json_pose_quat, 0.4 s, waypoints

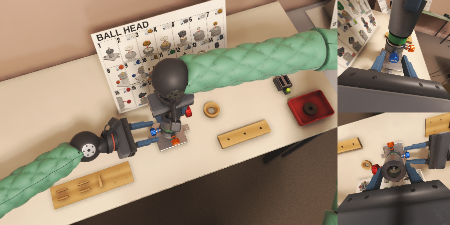R 586 16 188, 0 0 -100, -10 100 1, 62. L 584 76 81, 9 -93 -35, -100 -9 0, 45. Camera 295 99 950, 36 -10 -93, -26 -97 0
{"right": {"position": [0.586, 0.016, 0.188], "rotation": [0.002, 0.048, -0.999, -0.002], "gripper": 0.062}, "left": {"position": [0.584, 0.076, 0.081], "rotation": [0.386, 0.607, -0.552, 0.422], "gripper": 0.045}}

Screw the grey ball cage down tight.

{"right": {"position": [0.586, 0.015, 0.185], "rotation": [0.001, 0.051, -0.999, -0.002], "gripper": 0.054}, "left": {"position": [0.584, 0.076, 0.082]}}
